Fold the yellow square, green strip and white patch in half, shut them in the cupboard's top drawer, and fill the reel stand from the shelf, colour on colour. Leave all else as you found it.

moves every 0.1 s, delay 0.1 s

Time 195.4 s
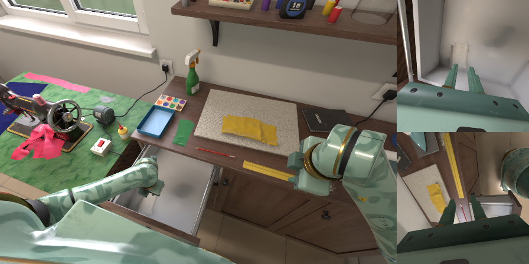C552 R561607301511594533470535411035e597596239 L449685314485599505594516469025e405603269 E520552

L508473504500489495500e497499497
L508471505499488495500e498500497
L508470505499487495500
L509470505499487495500
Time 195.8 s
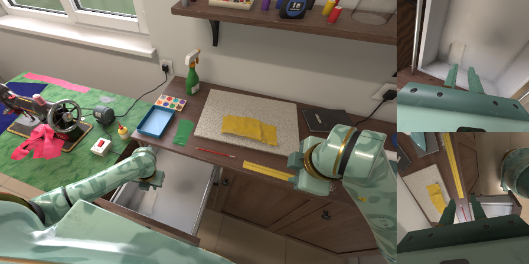C552 R561607301511594533470535411035e597596239 L452673315491600503598509485025e404603268 E520552

L509470506499487495500
L509473507499487496500
L509478508500486497500
L509482510500486497500
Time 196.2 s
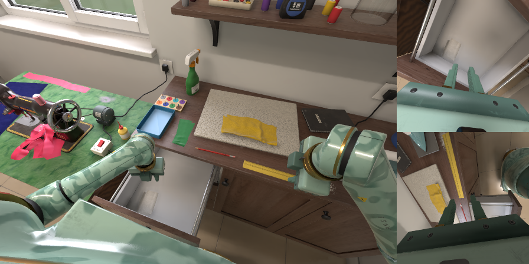C552 R561607301511594533470535411035e597596239 L456661318498600501600502505025e404602269 E520552

L509486512500486498500
L508491513499486499500e514505507
L508494514500486500500
L509495514500486500500
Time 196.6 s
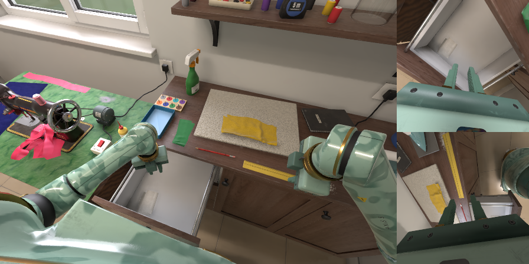C552 R561607301511594533470535411035e597596239 L460656324500600500597500526025e408603272 E520552

L509495514500487500500
L508496514500486500500
L508496514500486500500
L508495514500486500500
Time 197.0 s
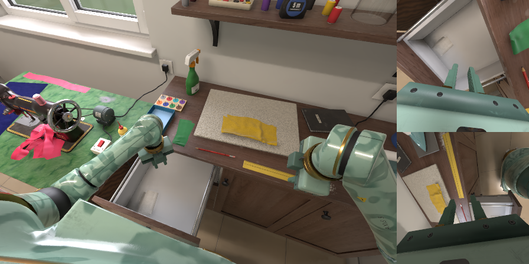C552 R561607301511594533470535411035e597596239 L463654330500600500589500546025e414605276 E520552

L508495515501486500500
L509495515501486500500
L508495514500486500500
L508495514500486500500e517501508
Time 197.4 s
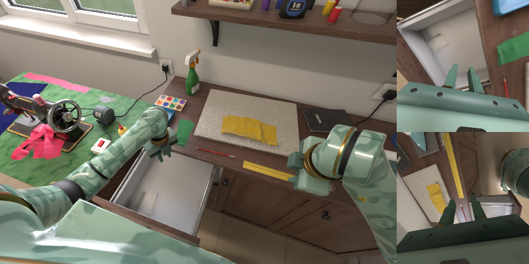C552 R561607301511594533470535411035e597596239 L467652336500600500577500563025e420605281 E520552

L508496515501487500500
L509497516501487500500
L509498518500486500500
L509500520500486500500
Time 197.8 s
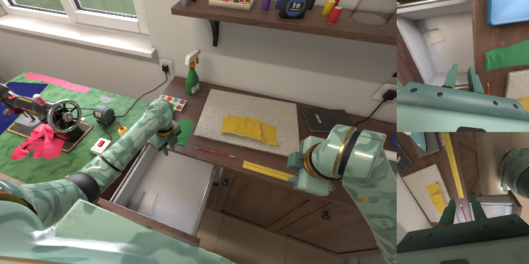C552 R561607301511594533470535411035e597596239 L471651343500600500563500578025e427605285 E520552

L510502522501486500500
L510503523501486500500
L509504523501488500500
L507504521501490500500
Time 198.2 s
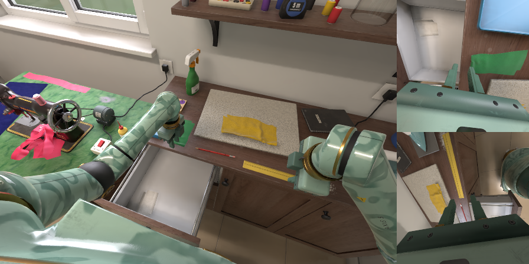C552 R561607301511594533470535411035e597596239 L475652353500600500545501589025e435603292 E520552

L505503514501492500500
L503502508501495500500
L501501504
hold
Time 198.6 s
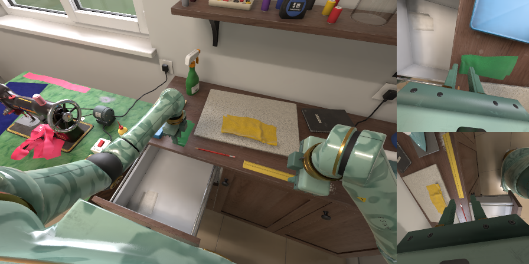C552 R561607301511594533470535411035e597596239 L477654359499600500535500594025e440600297 E520552

hold
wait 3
L500500500
L500502500
L500503499
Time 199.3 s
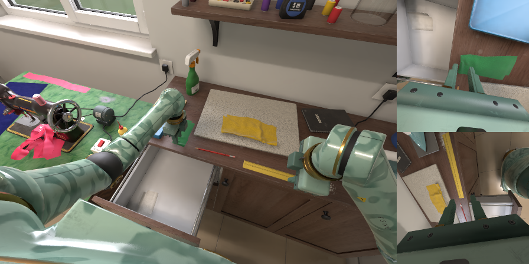C552 R561607301511594533470535411035e597596239 L477654359500600500536500593025e440600297 E520552

L500504499
L500505499
L500506500
L500506500
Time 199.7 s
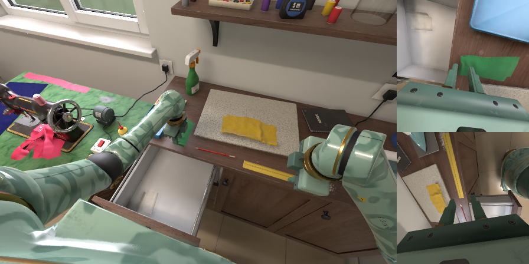C552 R561607301511594533470535411035e597596239 L477656359499600500536500593025e440600297 E520552

L500505499500499499500
L499505499
L499505499
L500505500
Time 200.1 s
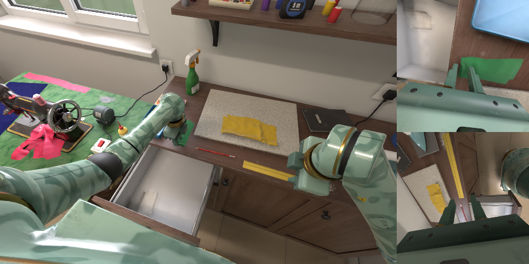C552 R561607301511594533470535411035e597596239 L477659359500600500535500594025e440600297 E520552

L500505500
L500505500
L500505499
L500505499
